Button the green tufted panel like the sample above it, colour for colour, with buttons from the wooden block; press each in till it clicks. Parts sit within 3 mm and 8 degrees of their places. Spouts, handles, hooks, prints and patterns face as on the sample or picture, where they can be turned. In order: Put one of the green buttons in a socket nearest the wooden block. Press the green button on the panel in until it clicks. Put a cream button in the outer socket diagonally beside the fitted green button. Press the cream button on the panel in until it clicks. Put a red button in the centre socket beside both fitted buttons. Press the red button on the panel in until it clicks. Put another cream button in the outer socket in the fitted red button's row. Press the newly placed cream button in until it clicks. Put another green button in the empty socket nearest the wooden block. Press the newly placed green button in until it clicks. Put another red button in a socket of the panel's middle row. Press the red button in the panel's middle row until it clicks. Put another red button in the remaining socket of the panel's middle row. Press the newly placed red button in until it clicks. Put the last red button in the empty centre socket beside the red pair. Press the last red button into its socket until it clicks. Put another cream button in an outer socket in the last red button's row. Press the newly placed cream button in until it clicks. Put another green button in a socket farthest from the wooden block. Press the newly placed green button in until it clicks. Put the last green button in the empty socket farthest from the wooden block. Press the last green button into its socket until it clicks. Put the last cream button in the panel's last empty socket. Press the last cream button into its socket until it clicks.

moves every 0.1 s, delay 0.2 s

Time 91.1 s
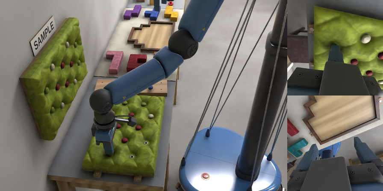C538 R515671645500600500540500592094e582636608 L462709429500600500515500599000e527629470

L506493518498504498500
L508491526498506497500
L510490534497508496500
L510490541496509496500
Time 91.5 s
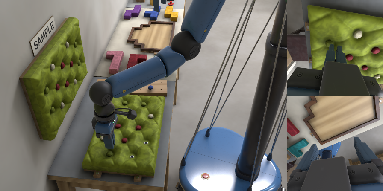C538 R516670645500600500540500592094e582636608 L464705436503600497521502598022e531632475

L510491545496510495500
L511491547496510494500
L510492548497510494500
L509493549497510495500
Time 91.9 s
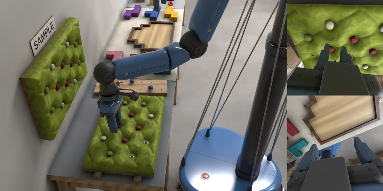C538 R515670645500600500540500592094e582636608 L468701455509599490535506593030e539636486

L508493549496510495500
L507494549496510495500
L505494548497510495500
L503495549497511494500
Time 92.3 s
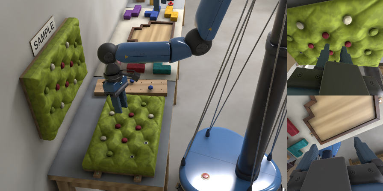C538 R516670645500600500540500592094e582636608 L472698477514597482550509586030e543638493

L501495548496511494500
L500496548496510495500
L497496548497510495500
L496496547497510494500
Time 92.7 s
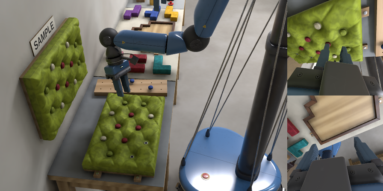C538 R516670645500600500540500592094e582636608 L472696501519594472565509575030e540637499

L493496546496510494500
L491496545496510495500
L489495543497510495500
L487496540497509495500
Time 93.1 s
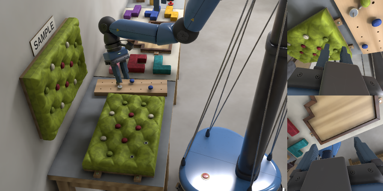C538 R516670645500600500540500592094e582636608 L469694521522590463577508563030e530632509

L487496534498508496500
L489497527498507497500
L492498517499505498500
L495498510
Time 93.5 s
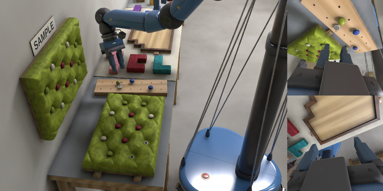C538 R515670646500600500540500592094e582636608 L464693535523587456584505554030e519623521

L498499504500501500500
hold
L500499500
hold
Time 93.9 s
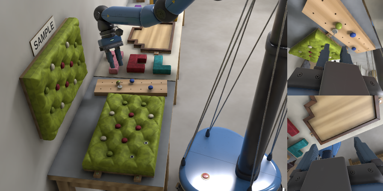C538 R516670645500600500540500592094e582636608 L463692537522587456585505552030e516621524

L500500500
R500505500e500505500 L500505500e500505500
R500513500e500513500 L500513500e500513500
R500520500e500519500 L500520500e499519500
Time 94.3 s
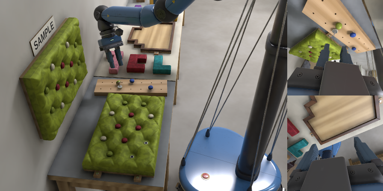C538 R515671645500600500540500592094e582636608 L463693537522587456585505552030e516621524

R500524500e501521499 L500524500e499520501
R500525500e501521499 L500525500e498519501
R500521500e501520500 L500521500e499519500
R500514500e499519501 L500514500e501521499
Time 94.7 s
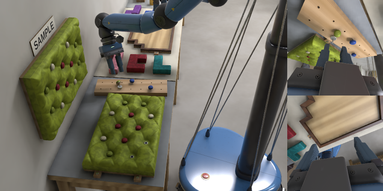C538 R515682645500600500540500592094e582645608 L463703537522587456585505552030e516630524

Re498513501 Le502516498
hold
hold
R501501499 L501501499
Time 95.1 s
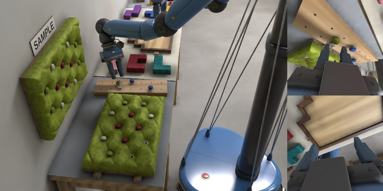C538 R515685646500600500540500592094e582651608 L463707537522587456585505552030e517636523

hold
L500501500
L500506500
L500511499
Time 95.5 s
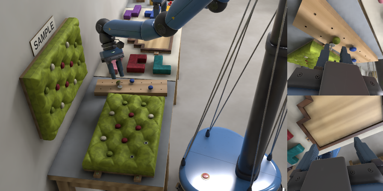C538 R516685645500600500540500592094e582651608 L463707537522587456585505552030e516636523

L500513499
L500513500
L500510500
L500506500
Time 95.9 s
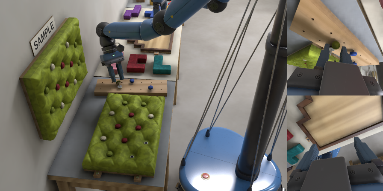C538 R516685645500600500540500592094e582651608 L463713537522587456585505552030e514634525

hold
hold
L501500500501500500470
hold
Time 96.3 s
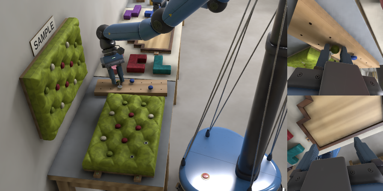C538 R516685645500600500540500592094e582651608 L463714537522587456585505552030e514633525

hold
hold
L500499500
L499496501
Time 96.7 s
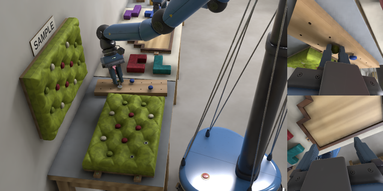C538 R515685645500600500540500592094e582651608 L463714537522587456585505552020e514633525

L498493503
L499487502
L500484500
L502488498500499501500
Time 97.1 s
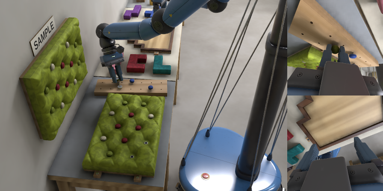C538 R515686645500600500540500592094e582651608 L463710537522587457585505552020e515634524

L503494495501498502500
L505495490502497503500
L507493485504495505500
L509491478506494508500
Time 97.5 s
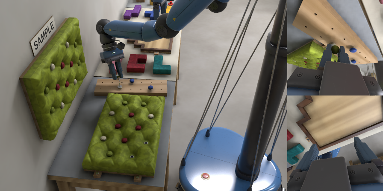C538 R515686645500600500540500592094e582651608 L464707535521589459583506555020e520639521

L510490471507492510500
R501499500 L510490465507492510500
L508491461507492510500
L506493458507491510500
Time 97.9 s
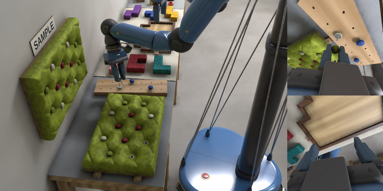C538 R516685645500600500540500592094e582651608 L468703523512595470576511564020e534649508

L505494456507491510500
L505495454507492511500
L504496452507492511500
L504497450507491511500
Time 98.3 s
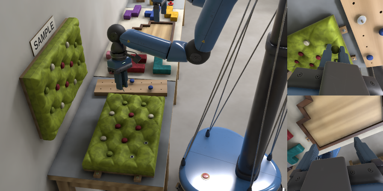C538 R516685646500600500540500592094e582651608 L470700504499598482565514575020e548654498

L503498449507491511500
L503500449507492510500
L503501448507492510500
L504502448507491511500
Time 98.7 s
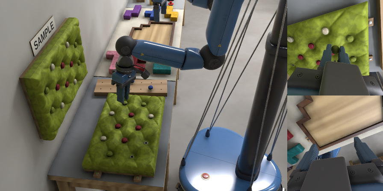C538 R516685645500600500540500592094e582651608 L472699482485599493552514584020e559656494

L505502449506491511500
L505503449506492511500
L506505450507492510500
L507506451507491510500
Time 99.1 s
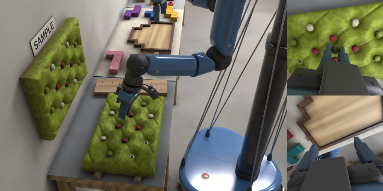C538 R516685646500600500540500592094e582651608 L474701456467594502537511592020e563656493

L508507453507491510500
L510507456507492510500
L510507459507492510500
L510507467506493509500
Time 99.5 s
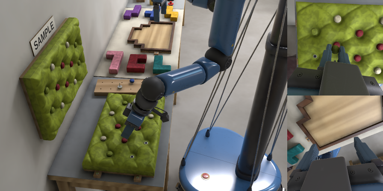C538 R516685645500600500540500592094e582651608 L478704436452588507523505597020e561656490

L510506476504494507500
L507503484503496504500
L504502491502498502500
hold
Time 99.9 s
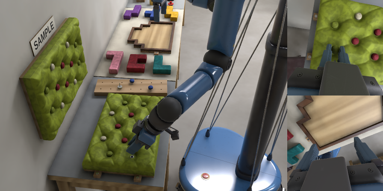C538 R516685645500600500540500592094e582651608 L481706427444582509516500599020e561656487

L501501499
hold
hold
L500502501
L499505501
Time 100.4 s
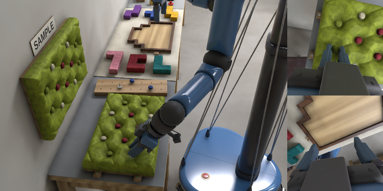C538 R516685645500600500540500592094e582651608 L482706426443582509515500599020e560656486

L499507500
L500506500
hold
hold
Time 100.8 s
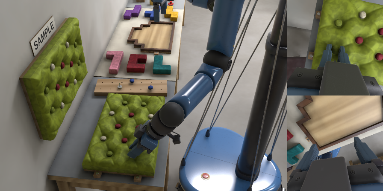C538 R516685645500600500540500592094e582651608 L481709426443582509515500599020e560655486

L500500500
hold
L500500500500500500510
L500499500500500500505
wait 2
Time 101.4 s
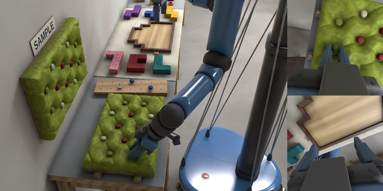C538 R516685645500600500540500592094e582651608 L481709426443582509515500599020e560655486

hold
hold
L500500500500500500507
L500500500500500499500
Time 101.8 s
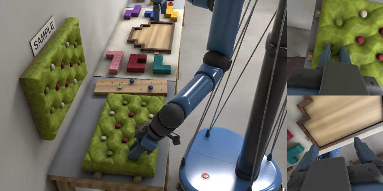C538 R516685645500600500540500592094e582651608 L481709426443582509515500599025e560655486

L500499500499500497500
L500498499499500494500
L500497500499500490500
L500497500498500487500
L500498500497500485500
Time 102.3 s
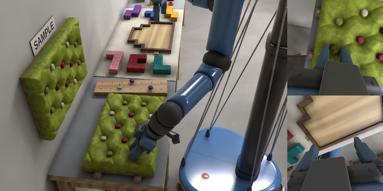C538 R516685645500600500540500592094e582651608 L481709426449586508515500599032e559655485

L500499500497500483500
L500499500498500482500
L500500500498500483500
L500501500497500484500
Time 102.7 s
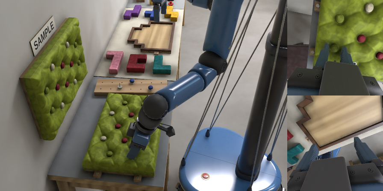C538 R516685645500600500540500592094e582651608 L481708426474597504515500599032e552654480

L500502500498500486500
L500502499498499489500
L500501500499500492500
L500501501500500495500
